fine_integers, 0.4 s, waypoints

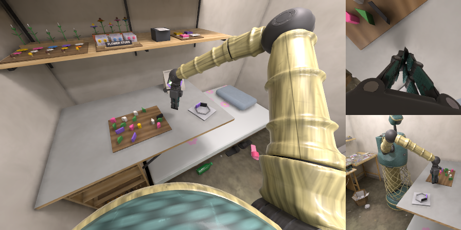R 794 -153 102, 1 1 -100, 84 -54 0, 9. Base. Head -10 44. Camera 131 -15 654, 71 -13 -70, -18 -98 0
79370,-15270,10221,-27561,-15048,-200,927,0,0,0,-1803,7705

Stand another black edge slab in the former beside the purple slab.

79228,-23607,10504,-30149,-8890,-185,657,1,0,2,-1804,7705
